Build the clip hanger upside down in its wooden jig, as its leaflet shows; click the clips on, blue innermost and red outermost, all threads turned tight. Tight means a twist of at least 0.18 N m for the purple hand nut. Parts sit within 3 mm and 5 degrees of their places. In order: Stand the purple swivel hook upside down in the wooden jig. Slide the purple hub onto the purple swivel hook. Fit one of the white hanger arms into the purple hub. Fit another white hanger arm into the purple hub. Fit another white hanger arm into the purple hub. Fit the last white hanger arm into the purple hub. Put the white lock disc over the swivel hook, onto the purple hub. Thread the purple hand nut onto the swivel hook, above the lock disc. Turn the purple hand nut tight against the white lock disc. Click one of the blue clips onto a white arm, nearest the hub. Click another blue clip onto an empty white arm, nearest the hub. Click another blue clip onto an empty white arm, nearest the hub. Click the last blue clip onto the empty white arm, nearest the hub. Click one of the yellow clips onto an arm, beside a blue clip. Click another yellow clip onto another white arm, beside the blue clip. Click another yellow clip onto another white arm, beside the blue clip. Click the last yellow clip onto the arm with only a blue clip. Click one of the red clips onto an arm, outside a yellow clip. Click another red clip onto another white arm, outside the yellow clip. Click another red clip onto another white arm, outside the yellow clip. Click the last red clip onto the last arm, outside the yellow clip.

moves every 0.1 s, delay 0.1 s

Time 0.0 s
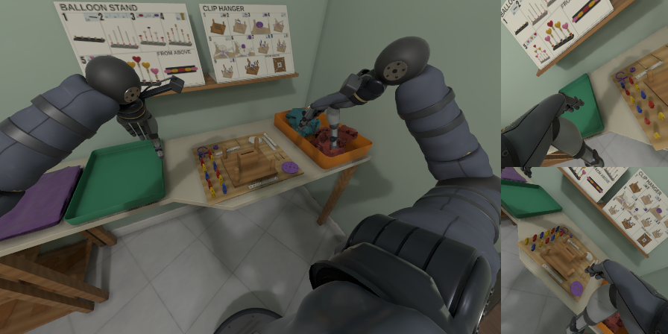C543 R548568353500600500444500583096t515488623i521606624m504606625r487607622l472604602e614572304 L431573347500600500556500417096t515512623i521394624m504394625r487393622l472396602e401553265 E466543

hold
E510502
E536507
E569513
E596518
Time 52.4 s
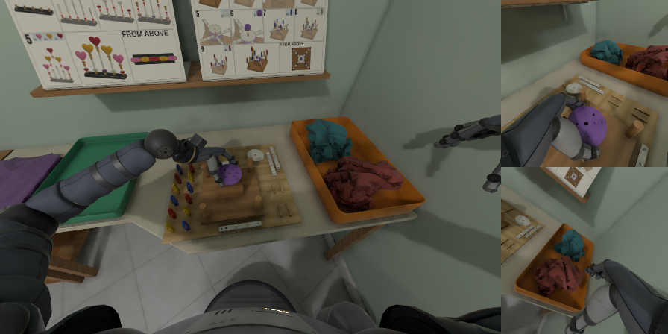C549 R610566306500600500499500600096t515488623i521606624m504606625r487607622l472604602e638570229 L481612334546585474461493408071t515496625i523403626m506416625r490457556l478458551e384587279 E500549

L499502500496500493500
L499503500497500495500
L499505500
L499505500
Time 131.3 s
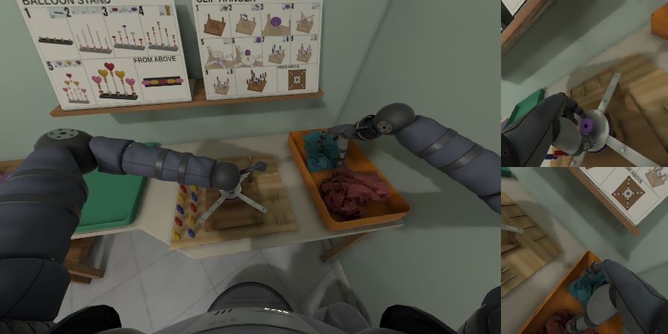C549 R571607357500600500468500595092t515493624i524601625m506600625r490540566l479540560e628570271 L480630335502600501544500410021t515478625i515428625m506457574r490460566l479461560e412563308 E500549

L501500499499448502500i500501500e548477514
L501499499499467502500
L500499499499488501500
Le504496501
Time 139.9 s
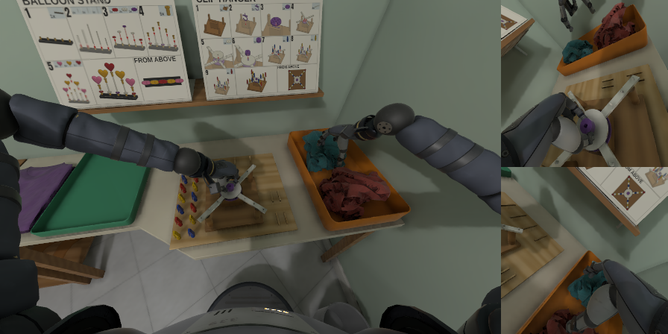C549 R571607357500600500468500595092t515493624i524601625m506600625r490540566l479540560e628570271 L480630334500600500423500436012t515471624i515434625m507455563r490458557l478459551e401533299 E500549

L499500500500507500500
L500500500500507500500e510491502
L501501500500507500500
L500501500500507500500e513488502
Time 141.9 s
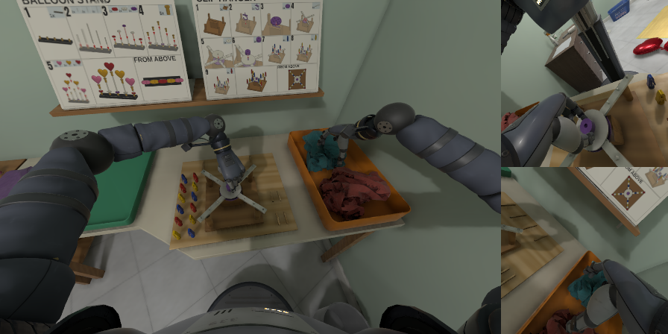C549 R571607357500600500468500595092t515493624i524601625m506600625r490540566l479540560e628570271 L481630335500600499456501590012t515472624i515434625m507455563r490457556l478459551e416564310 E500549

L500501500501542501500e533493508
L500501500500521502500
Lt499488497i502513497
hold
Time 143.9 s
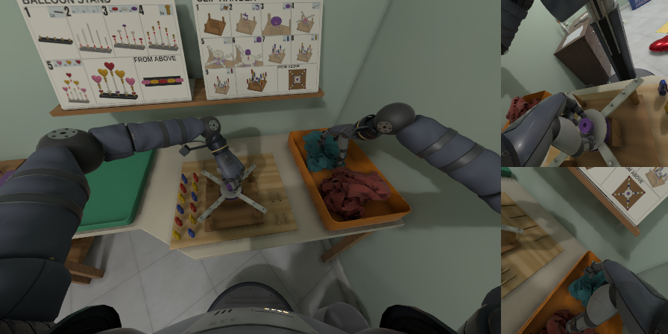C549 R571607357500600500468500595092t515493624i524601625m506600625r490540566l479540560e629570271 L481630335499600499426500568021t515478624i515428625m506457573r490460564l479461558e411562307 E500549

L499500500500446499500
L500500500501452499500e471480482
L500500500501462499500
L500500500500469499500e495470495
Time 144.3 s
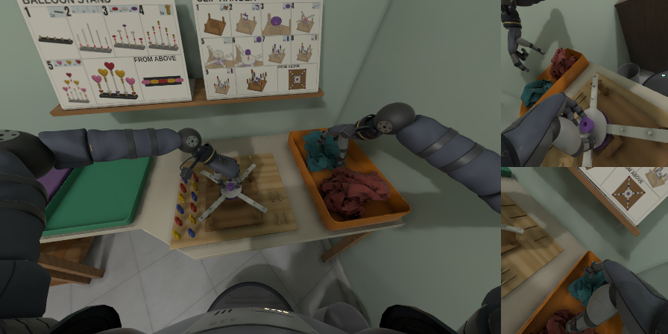C549 R571607357500600500468500595092t515493624i524601625m506600625r490540566l479540560e629570271 L480630335500600499400500499021t515478624i515428625m506457574r490460566l479461559e395556299 E500549

L500500499500472500500
L500500499500475500500e504472500
L500500498500477500500e499490498
L500500499500478500500e493509496
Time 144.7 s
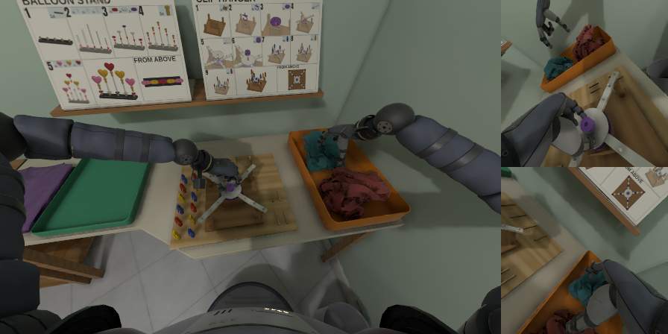C549 R571607357499600500468500595092t515493624i524601625m506600625r490540566l479540560e628570271 L480631335500600499408500460021t515478624i515428625m506457574r490460566l479461559e394544297 E500549

L500500500500477500500
L500500500500471500500
L500500500500465500500
L500500501501460500500
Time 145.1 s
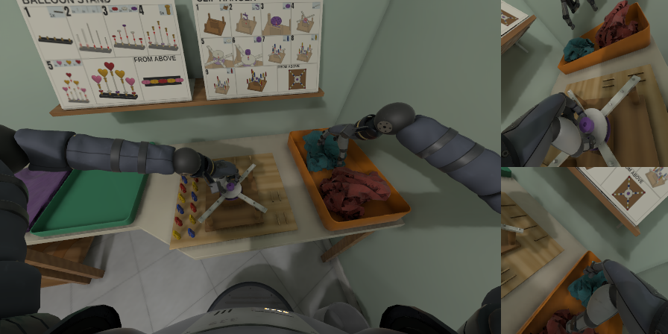C549 R571607357500600500468500595092t515493624i524601625m506600625r490540566l479540560e629570271 L480630334500600499426500433021t515478624i515428625m506457574r490460566l479461559e392550296 E500549

L500500501501453500500e517522513
L501500501500448500500
L501500500500445500500e540518524
L501500500500444501500
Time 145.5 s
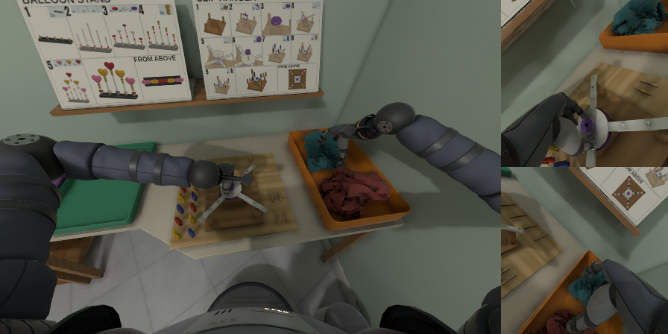C549 R571607357500600500468500595092t515493624i524601625m506600625r490540566l479540560e629570271 L480630335502600500485500401021t515478624i515428625m506457574r490460566l479461559e398560301 E500549

L501500500500444501500e549518521
L501501499499445501500e550504519
L501501498499445501500e551485518
L501500499499450502500e544477514
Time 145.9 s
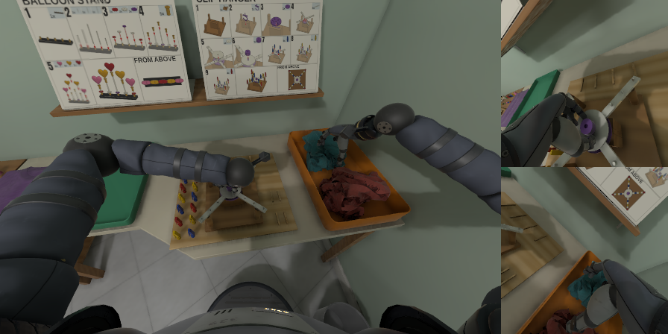C549 R571607357500600500468500595092t515493624i524601625m506600625r490540566l479540560e628570271 L480631335502600501571500430021t515478624i515428625m506457574r490460566l479461559e417566309 E500549

L501499499499470502500e526484507
L500499500499489501500
hold
hold
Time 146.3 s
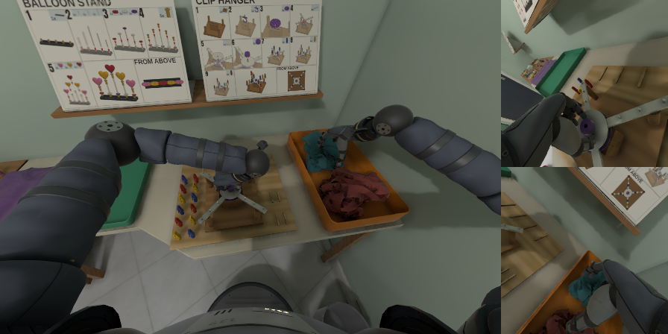C549 R571608357499600500468500595092t515493624i524601625m506600625r490540566l479540560e628570271 L480631335500600501592501461021t515478624i515428625m506457574r490460566l479461559e429561313 E500549

Lt500495500i500504500
hold
Li500504500
Lt500501500i500504500
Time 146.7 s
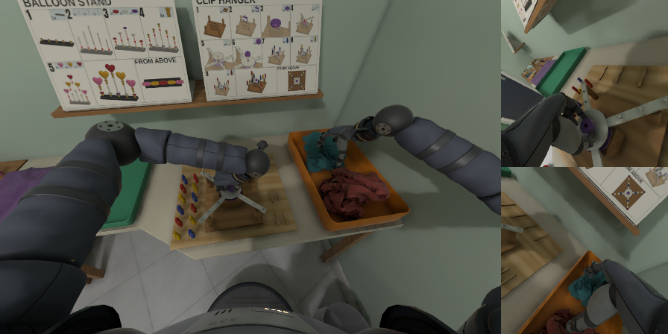C549 R571608357499600500468500595092t515493624i524601625m506600625r490540566l479540560e628570271 L480631334500600501592501461016t515474624i515431625m506457574r490460566l479461559e429561313 E500549

Li500504500
Lt501499500i500501500
Lt501492499i500503499
Lt501488497i501507498m500500497r500500497l501500498
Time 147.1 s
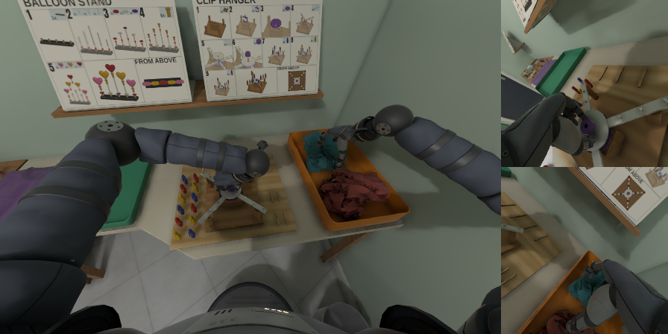C549 R571608357500600500468500595092t515493624i524601625m506600625r490540566l479540560e628570271 L480631334500600501592501461016t515475625i515433625m506457574r490460566l479461559e429561313 E500549

L500500500500505500500t500493499i500504499e498495500
L499500500500523500500i500505499m500500497r500500497l501500497e493478500
L499500500500540500500t500495499i501506499m500500497r500500497
L499500500500547500500m500500497l500500498
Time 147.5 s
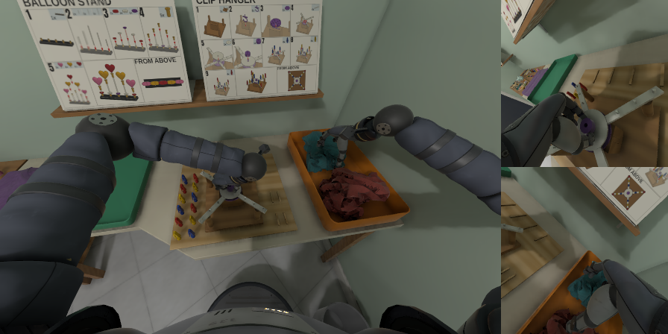C549 R571608357500600500468500595092t515493624i524601625m506600625r490540566l479540560e628570271 L480631334500600501585501447014t515473624i515433625m506457571r490460563l479461557e428557313 E500549

L499500500500549499500m500500497r500500497l500499498
L499500500500549499500m500500497r500499498l500499498
L499500500500549500500t500492498i501507498m500500497r500499498l500499498e462485484
L500500500500549500500t500491498i501508498r500499498l500499498
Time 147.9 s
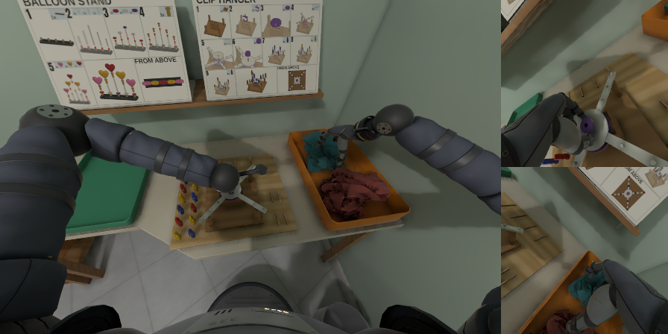C549 R571608357499600500467500595092t515493624i524601625m506600625r490540566l479540560e629570271 L480631335500600500520500402014t515473624i515433625m506457566r490460559l479460554e414550309 E500549

L500500500500549499500t500490498i501509498m500499498l500499498e466487480
L500500500500549499500t500489497i502511497m500499498r500499498
L500500500500548499500t500488497i502512497l500499499e484476486
L500501499499544499500m500499499r499499499l500499499
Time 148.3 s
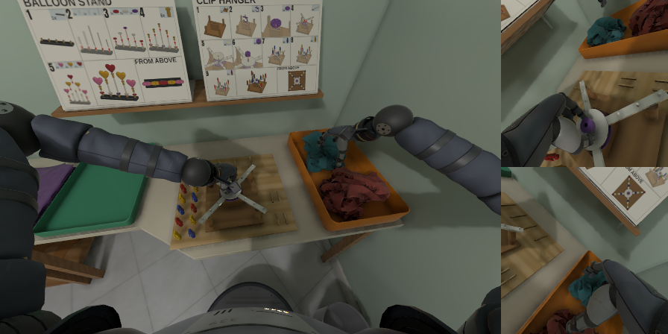C549 R571608357500600500468500595092t515493624i524601625m506600625r490540566l479540560e629570271 L481632334500600500448500414013t515472624i515433625m506456564r490459557l478459552e400544301 E500549

L500501499499541499500t500489497r499499499
L500500500500529499500
L500499501500512500500
hold
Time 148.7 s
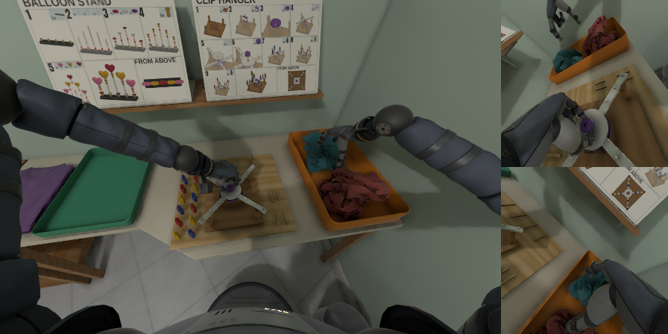C549 R571608357499600500468500595092t515493624i524601625m506600625r490540566l479540560e628570271 L480631334501600500413501450013t514472624i515433625m506455563r490458556l478458551e406528300 E500549

hold
hold
hold
hold
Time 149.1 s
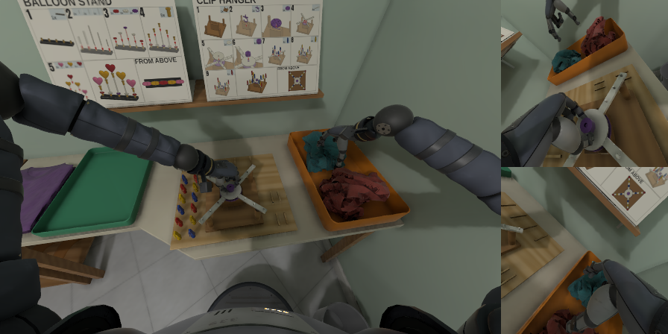C549 R571608357500600500468500595092t515493624i524601625m506600625r490540566l479540560e629570271 L480631334501600500413500451013t514472624i515433625m506455563r490458556l478458551e409526301 E500549

Lt501495499i501506499
Lt501500500i500499500
Lt500502500i500498500
Lt500503500i500497500
L500500500t500503500i500497500
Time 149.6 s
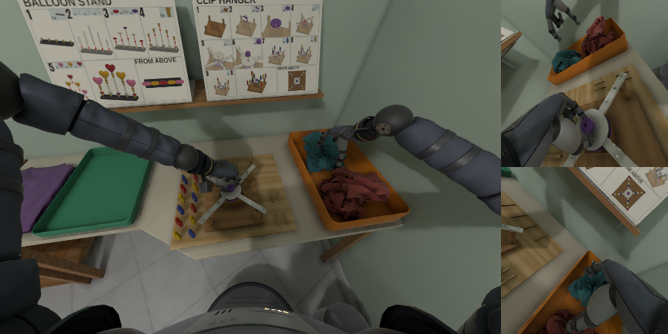C549 R571608357500600500468500595092t515493624i524601625m506600625r490540566l479540560e628570271 L480631334501600500413500450016t515474624i515431625m506455563r490458556l478458551e409525301 E500549

Lt500503500i500498500m500500501
Lm500501505r500502503l500500503
Lm500502507r500502506l501502505
L501501499500491500500m500502508l500501503
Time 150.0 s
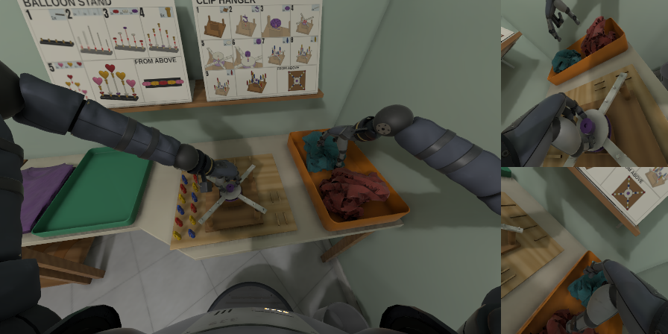C549 R571608357500600500468500595092t515493624i524601625m506600625r490540566l479540560e628570271 L480631335501600500413500450020t515477624i515429625m506456566r490459558l478458553e409525301 E500549

L501501499500476500500m500500506r500500502l501502504
L498500500500466500500m500500502r500500502e467550494
L497499501500459500500i500499500m500499502l501501503
L500499501500453500500m500500501r500500502e506529509
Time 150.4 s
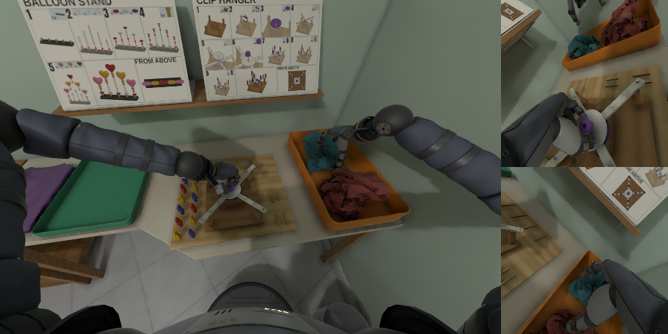C549 R571608357500600500468500595092t515493624i524601625m506600625r490540566l479540560e629570271 L481631334501600499438500422020t515478624i515429625m506457573r490460563l479461557e398540299 E500549

L502500501501451500500r500500502l500500502
L503500500501451500500m500500501r500500502e532517520
L501500499500451500500r500500502
L500500499500451501500e542514520
